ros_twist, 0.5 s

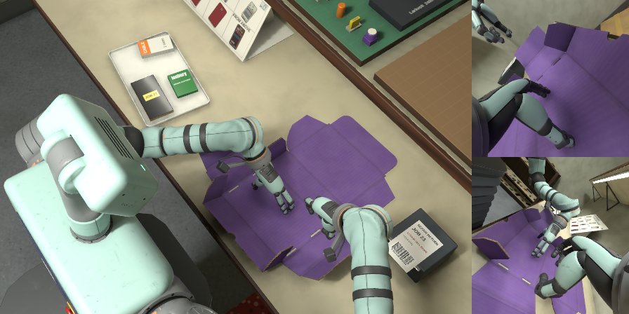R 439 -127 133, 1 9 -100, 9 99 9, 23, tips 14 15 91, 14 65 93, 5 36 64. L 435 26 13, 1 -3 -100, -21 98 -3, 81, tips 13 11 102, 17 -89 104, 3 -91 105. Base. Camera -35 -471 1312, 31 42 -85, 81 -59 0

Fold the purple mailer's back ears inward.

right_twist: {linear: {x: 0.000, y: -0.001, z: 0.000}, angular: {x: 0.00, y: 0.00, z: 0.00}}
right_gripper: {position: 0.081}
right_thumb: {thumb_x: -0.002, thumb_y: -0.045, thumb_z: 0.014}
right_index: {index_x: 0.007, index_y: 0.040, index_z: 0.013}
right_middle: {middle_x: -0.003, middle_y: 0.103, middle_z: 0.069}
left_twist: {linear: {x: 0.000, y: 0.000, z: 0.000}, angular: {x: 0.00, y: 0.00, z: 0.00}}
left_gripper: {position: 0.073}
left_thumb: {thumb_x: 0.000, thumb_y: 0.000, thumb_z: 0.000}
left_index: {index_x: 0.000, index_y: 0.000, index_z: 0.000}
left_middle: {middle_x: 0.000, middle_y: 0.002, middle_z: -0.001}
cmd_vel: {linear: {x: 0.000, y: 0.000}, angular: {z: 0.000}}
